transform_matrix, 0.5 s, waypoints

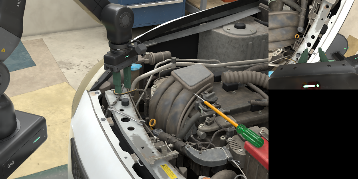R 355 289 917, 8 -3 -100, -27 -96 1, 36. Camera 851 -859 1579, -33 82 -47, 93 38 1
matrix: 0.960 -0.268 0.080 0.355 -0.266 -0.963 -0.033 0.289 0.086 0.010 -0.996 0.917; gripper: 0.036

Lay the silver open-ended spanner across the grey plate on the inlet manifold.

matrix: 0.940 -0.328 0.098 0.344 -0.326 -0.945 -0.034 0.343 0.104 0.000 -0.995 0.825
